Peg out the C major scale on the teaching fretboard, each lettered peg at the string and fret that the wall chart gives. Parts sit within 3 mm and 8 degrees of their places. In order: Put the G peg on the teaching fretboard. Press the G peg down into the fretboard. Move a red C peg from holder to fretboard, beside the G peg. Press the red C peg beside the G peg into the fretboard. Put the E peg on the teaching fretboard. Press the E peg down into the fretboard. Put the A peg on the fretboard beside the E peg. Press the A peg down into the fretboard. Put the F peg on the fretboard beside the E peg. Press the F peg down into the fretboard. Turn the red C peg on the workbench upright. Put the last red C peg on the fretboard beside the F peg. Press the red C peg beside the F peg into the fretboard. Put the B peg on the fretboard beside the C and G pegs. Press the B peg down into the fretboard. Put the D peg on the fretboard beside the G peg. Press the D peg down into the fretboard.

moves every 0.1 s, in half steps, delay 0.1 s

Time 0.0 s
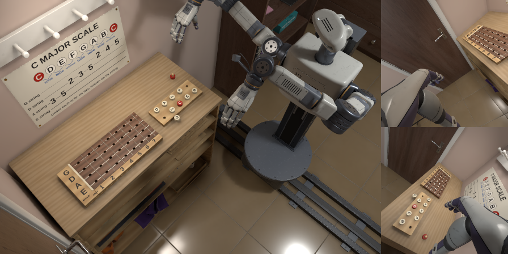C560 R498766524500600500431500427096t515488623i521606624m504606625r487607622l472604602e548774591 L542766420500600500569500573096t515512623i521394624m504394625r487393622l472396602e630742401

hold
Rm500498500
Ri498500500m500481499r500489501l500498501
Ri496500500m500456485r500458494l502476507
Ri495500500m502446462r502437467l506446496
Rm502460457r503451448l507440468
Ri498500500m502484470l505463455
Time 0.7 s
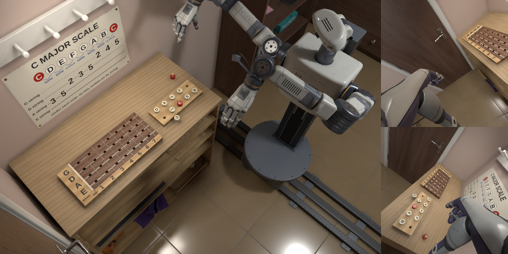C560 R498766524500600500431500427075t515488623i517605624m505552598r489549601l476561605e548774591 L542766420500600500569500573096t515512623i521394624m504394625r487393622l472396602e630742401

Rl501490466
Rm500499494l500500486
Rm500500496r500500498l500502495
R500496500m500500497r500501496l500501497 L500496500
R500482500e500482500 L500482500e500482500
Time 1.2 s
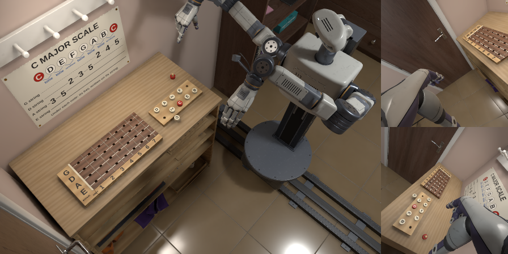C560 R498766524500600500431500427072t515488623i515606624m506544575r490540570l479539561e548774591 L542766420500600500569500573096t515512623i521394624m504394625r487393622l472396602e630742401

R500466500r500500498e500466500 L500466500e500464500
R500452500r500500499e500452500 L502452500e500454500
R500444500e500446498 L502444500e499452504
R500450500e500450498 L500450500e499454504
R500456500e500456500 L498456500e500456502
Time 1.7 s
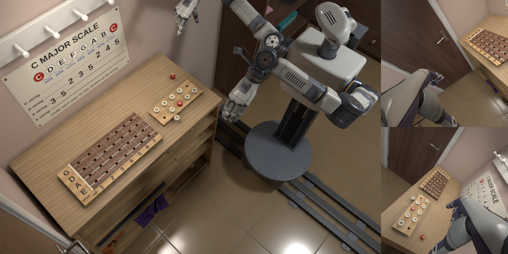C560 R498755524500600500431500427072t515488623i515606624m506544575r490540566l478539560e548764590 L542755420500600500569500573096t515512623i521394624m504394625r487393622l472396602e630734401

R500460500e500460500 L498460500e500458498
R500456500e498456500 L500456500e500456500
R500458500e498460500 L500460500e500458498
R500470500e498470502 L500470500e501462494
hold
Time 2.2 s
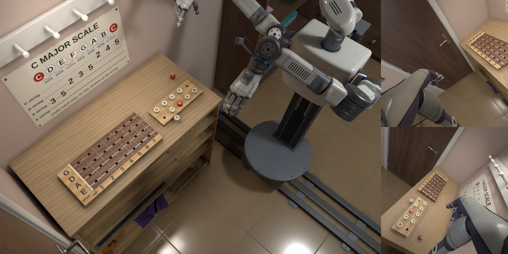C560 R499744524500600500431500427072t515488623i515606624m506544575r490540566l478539560e548753590 L542744420500600500569500573096t515512623i521394624m504394625r487393622l472396602e630722401

hold
hold
hold
L502498500
B500500501
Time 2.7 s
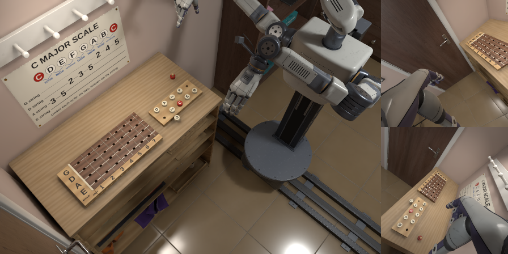C560 R498744524500600500431500427072t515488623i515606624m506544575r490540566l478539560e548752591 L542744420500600500569500573096t515512623i521394624m504394625r487393622l472396602e630720401

B500499507
B500497518
B500495532
B500493544
B499491554
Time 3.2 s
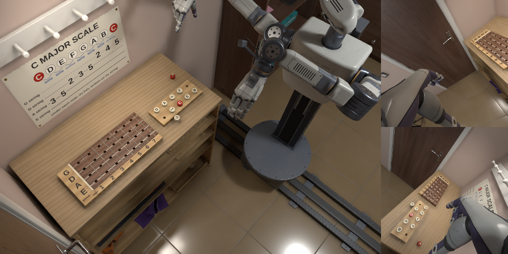C560 R496744515500600500436500423072t515488623i515606624m506544575r490540566l478539560e543752586 L547744414500600500564500577096t515512623i521394624m504394625r487393622l472396602e634720400

B499489563
B499487571
B497487575
B496487578
R502498501 B496487580
